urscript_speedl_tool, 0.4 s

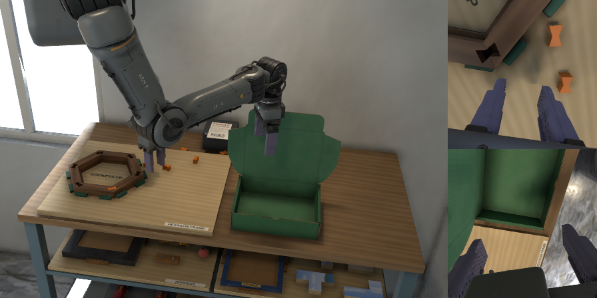R 138 736 1235, 0 100 0, 21 0 -98, 94. L -195 936 1401, 0 100 0, 63 0 77, 40. Base. Camera 1007, 2 53 85, 100 -3 0

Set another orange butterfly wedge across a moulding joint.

speedl(in_tool([0.000, 0.000, 0.000, 0.00, 0.00, 0.00]), a=5) # right
rq_move(0) # right
speedl(in_tool([-0.052, 0.221, 0.001, 0.00, 0.00, -0.68]), a=5) # left
rq_move(146) # left
set_base([0.000, 0.000, 0.000])
